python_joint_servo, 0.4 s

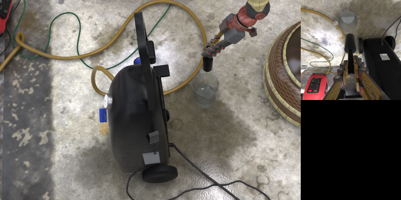R joints 47 71 55 61 0 -41 1, 394 -383 417, 40 -41 -82, 73 68 1, 14. Torso joints 220. Camera 1237 128 1918, -32 -33 -89, -61 79 -7
arm.servo_j([0.813, 1.231, 0.959, 1.056, -0.006, -0.719, 0.018])
arm.gripper.move(0.014)
torso.move(0.220)

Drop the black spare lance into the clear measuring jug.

arm.servo_j([0.818, 1.290, 0.941, 1.008, -0.009, -0.712, 0.017])
arm.gripper.move(0.000)
